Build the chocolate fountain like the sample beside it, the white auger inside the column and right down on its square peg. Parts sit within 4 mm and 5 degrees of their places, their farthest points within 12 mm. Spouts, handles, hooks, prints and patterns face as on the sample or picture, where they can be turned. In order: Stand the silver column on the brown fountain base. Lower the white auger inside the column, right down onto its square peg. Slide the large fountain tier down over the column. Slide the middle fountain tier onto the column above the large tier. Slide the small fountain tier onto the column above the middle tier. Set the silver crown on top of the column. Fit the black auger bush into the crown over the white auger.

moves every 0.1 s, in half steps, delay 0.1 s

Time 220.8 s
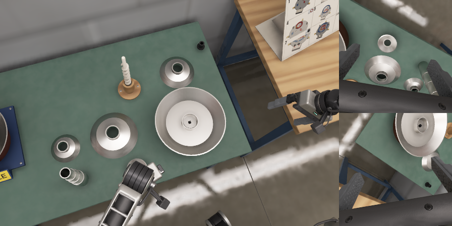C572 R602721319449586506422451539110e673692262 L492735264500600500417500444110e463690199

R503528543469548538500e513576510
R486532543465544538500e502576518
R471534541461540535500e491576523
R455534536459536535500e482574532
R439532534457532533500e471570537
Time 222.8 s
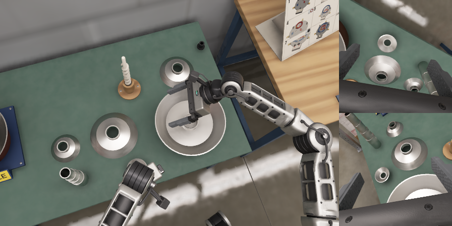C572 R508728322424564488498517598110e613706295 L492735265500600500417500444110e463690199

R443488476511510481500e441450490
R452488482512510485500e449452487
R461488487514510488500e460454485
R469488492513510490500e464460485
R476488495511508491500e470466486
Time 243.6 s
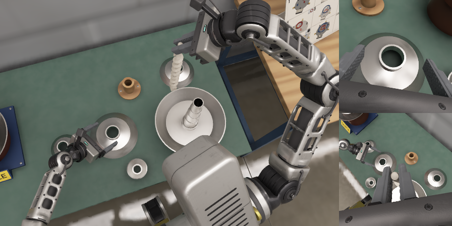C572 R514662341438577515523500597012e604664318 L455782314555560558573500431095e419725215

R569472452
R564494456
R549506468
R529508480
R511506491
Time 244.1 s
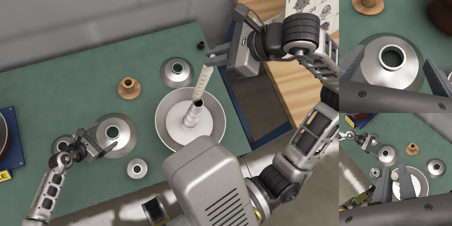C572 R532656329438577516524500597012e617665314 L456781314555560558573500431095e419725215

hold
R500500500
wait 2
R498506500
R498510500
R500514500
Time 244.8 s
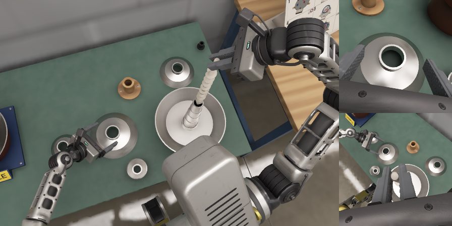C572 R532657328438577516524500597012e618665314 L456782314555560558573500431095e419725215

R500514500
R500514500
R500510500
R500506500
hold
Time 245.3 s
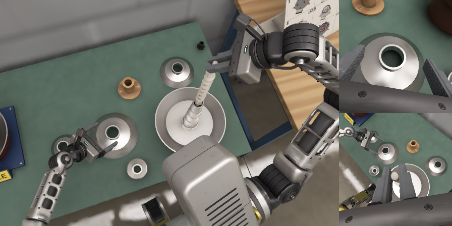C572 R532661328438577516524500597012e620667315 L456782314555560558573500431095e419725215

hold
hold
R502508500
R502518500
R502528500498502500500
R500534500e518512500
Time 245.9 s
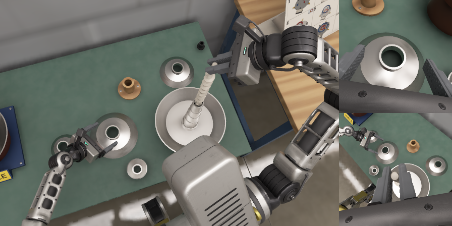C572 R533663328438577516524500597012e621669315 L456782314555560558573500431095e419725215

R500538500
R502544500
R502558500
R500570500
R500576500
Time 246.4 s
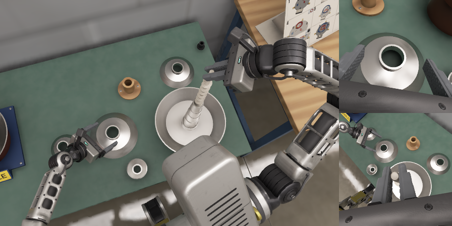C572 R533674328438577516525500597012e626674316 L455782314555560558573500431095e419725215

R500578500
R500580500
R500580500e525530497
R500580500
R500578500
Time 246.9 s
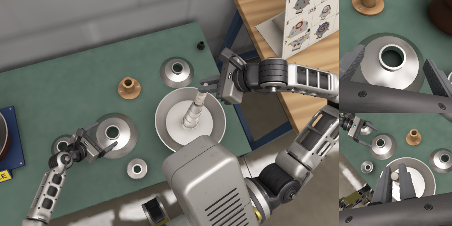C572 R532695328438577515525501597012e632683318 L456782314555560558573500431095e419725215

R502574500
R502566500
R500550498
R500534498
R500526500
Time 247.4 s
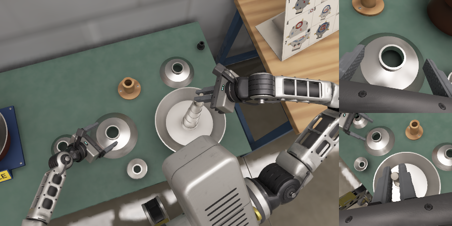C572 R532714328438577516525501597012e636691318 L456782314555560558573500431095e419725215

R500522500
R500520500
R500516500
hold
hold
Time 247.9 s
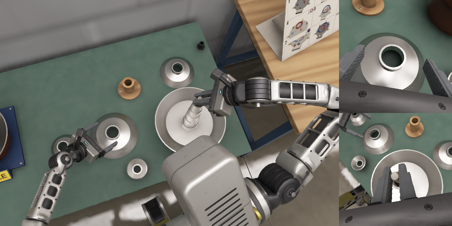C572 R532720328438577516525500597012e637693318 L456782314555560558573500431095e419725215

hold
R500502500500500500528
hold
hold
hold
R504494499 L502504502
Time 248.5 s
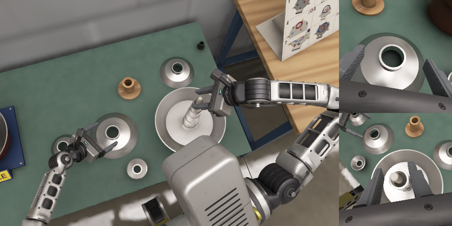C572 R532720328438577516525500597040e637693318 L456782314555560558573500431095e419725215

R512486498 L505510505
R524468499 L511524511
R538450505 L516538516e505512525
R534452533500502502500 L520546519
R511472570502502502500 L518542518502498502500
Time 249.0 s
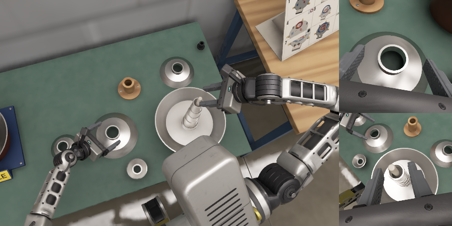C572 R538712329438577516525500597040e640694316 L458788317555560558573500431095e419727218

R491496598502502502500e484494514 L514536516
R482512607501502504500e477494519 L509526511
R483528603501502504540e479500519 L505514507500500500460
R484548593501502504540 L504506502500500500460
R485568581501502504540 L502502500500500500460
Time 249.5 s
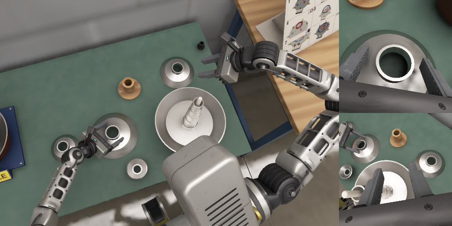C572 R536714354436575517526501596055e636694319 L461795320554560559573500432068e421731223

R487584567501502504520 L500500500500500500460
R491594555501504504500 L500500500500500500490
R492598547 L500500500500500500490
R492598543504502502500e488520513 L500500500500500500490
R492598543503502504500
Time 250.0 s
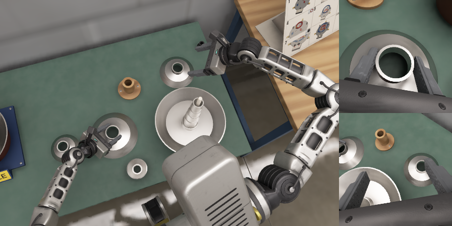C572 R533740371434572519528500596090e632701324 L461795320554560559573501432057e421731223

R492596543
R492598543501502504500
R492598543501504504500
R492598543
R492592543502502502500
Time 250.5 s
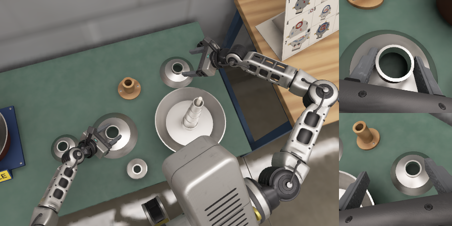C572 R531766383432570521530501595090e625710329 L461795320554560559573501432057e421732223

R493586539501502504500
R496570532
R497548522
R496524512
hold
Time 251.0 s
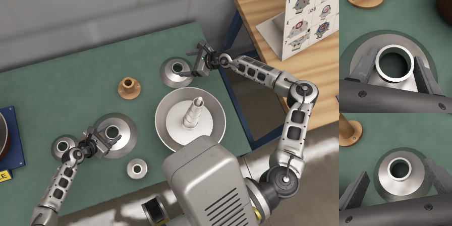C572 R529782390431568522531501595090e618720332 L461795320554560559573501432057e421732223

hold
R502500500
hold
hold
L500486500
L500470500
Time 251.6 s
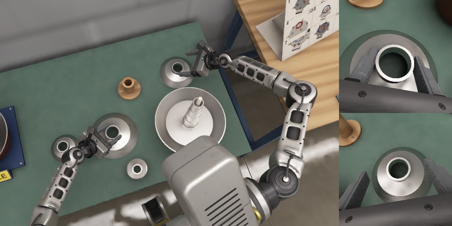C572 R529782390431568522531500595090e618720332 L461795320554560559573501432057e421732223

L502440500
L506416501
L516400502500498500500
L526396503
L534394504500498500500e496434503
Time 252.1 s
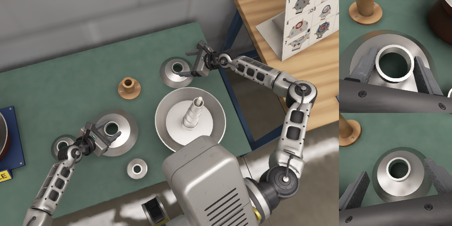C572 R529782390431568522531500595090e618720332 L463776321553561559574500433057e419719221

L540396505500498500500e499434504
L544396506500496498500
L542398505500496498500
L542396505
L542398505500498500500
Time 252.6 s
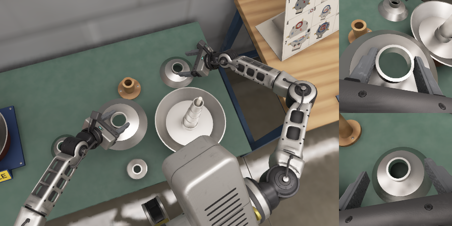C572 R529782390431568522531501595090e618720332 L473751322552560560576500435057e419706222

L542398505500496500500
L542396505
L542396503502498498500e518442514
L542398505500496498500
L546400506
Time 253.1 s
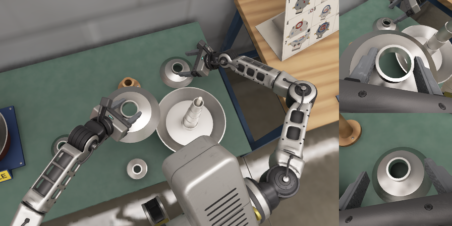C572 R529782390431568522531500595090e618720332 L485721323550560562578500437057e423688226

L552404507500498500500
L563414508502496500500
L580430508
L595454510502496500500e554436537
L603478511e561438540
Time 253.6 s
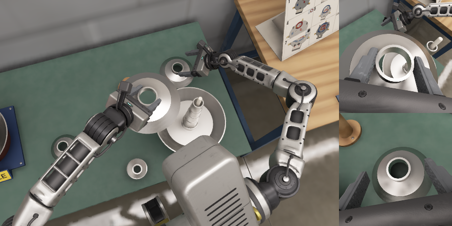C572 R529782390431568523531500595090e618720332 L502699325548561563580500439057e434673235

L605498512500496498500e567442541
L605508512e573448540
L600512509500498500500e576454538
L590512508500498500500e573460532
L566508507
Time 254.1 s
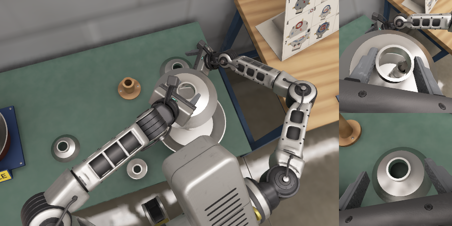C572 R529782390431568522531500595090e618720332 L527700329546560565581500442057e449661243

L540506503
L516502502
hold
hold
L498506498
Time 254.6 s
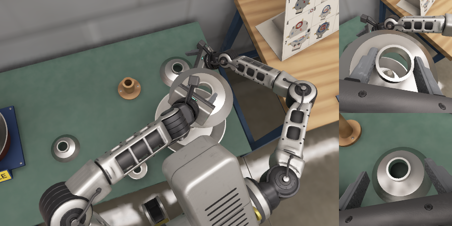C572 R529782390431568522531500595090e618720332 L537701330546560565582500442057e458657247

L498514498
L498530500
L500546500
L500564500500498500500
L500574502
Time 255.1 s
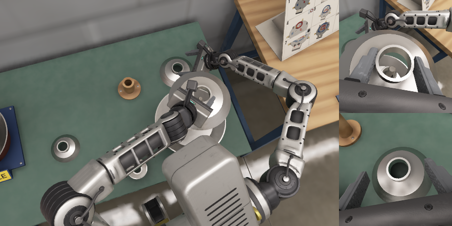C572 R529782390431568522531500595090e618720332 L537709330546560565582499442057e459657247

L500582498e532496516
L498584498e491536541
L498584498
L498578500
L500568500
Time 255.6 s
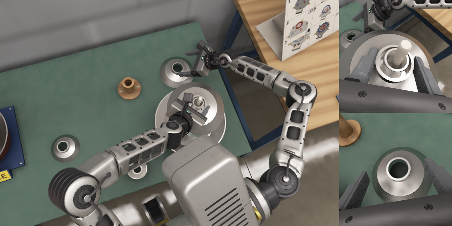C572 R529782390431568522531500595090e618720332 L537733330546560565582499443057e458667258

L500556500
L500540500e491538521
L500526500500502500500
L500512500
hold
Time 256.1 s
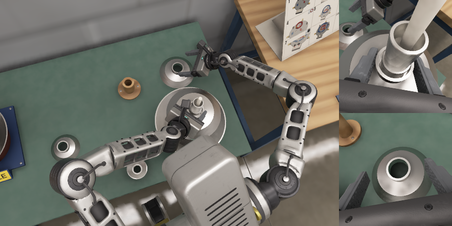C572 R529782390431568522531501595090e618720332 L537743330546560565582499442057e454677264

hold
L500504498
L500512498
L500518498
L500520500
L500524500
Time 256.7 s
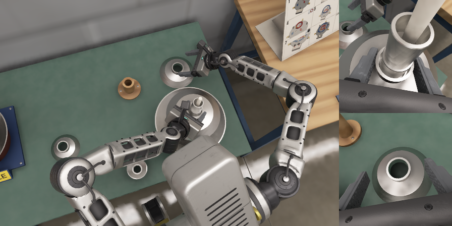C572 R529782390431568522531500595090e618720332 L537746329546560565582499442057e453681266

L500530500
L500536500e496532514
L500538500
L500534498
L500530498
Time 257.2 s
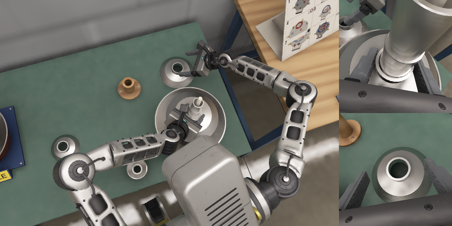C572 R529782390431568522531500595090e618720332 L537755330546560565582499442057e452691269

L500522500
L500516500
hold
hold
hold
